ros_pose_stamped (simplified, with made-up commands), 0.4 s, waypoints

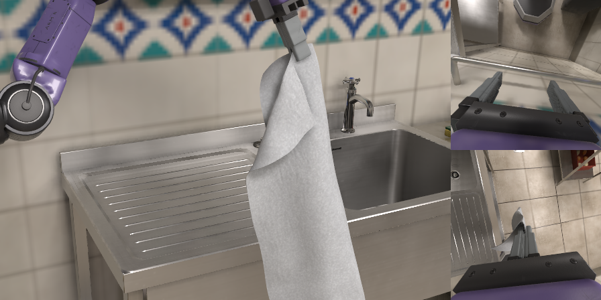R -149 -689 469, -23 -34 -91, -97 0 24, 2. L 552 -6 351, 0 0 -100, 0 100 0, 94. Camera -1068 -110 683, 85 -40 -34, -43 -90 0
right_pose: {position: {x: -0.1492, y: -0.6891, z: 0.4688}, orientation: {x: 0.705, y: -0.677, z: 0.038, w: 0.207}}
right_gripper: {position: 0.0024}
left_pose: {position: {x: 0.5525, y: -0.0057, z: 0.3506}, orientation: {x: 0.000, y: -1.000, z: 0.000, w: 0.000}}
left_gripper: {position: 0.0940}

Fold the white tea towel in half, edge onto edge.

right_pose: {position: {x: -0.1479, y: -0.6865, z: 0.4578}, orientation: {x: 0.708, y: -0.681, z: 0.042, w: 0.183}}
right_gripper: {position: 0.0036}
left_pose: {position: {x: 0.5526, y: -0.0056, z: 0.3506}, orientation: {x: 0.000, y: -1.000, z: 0.000, w: 0.000}}
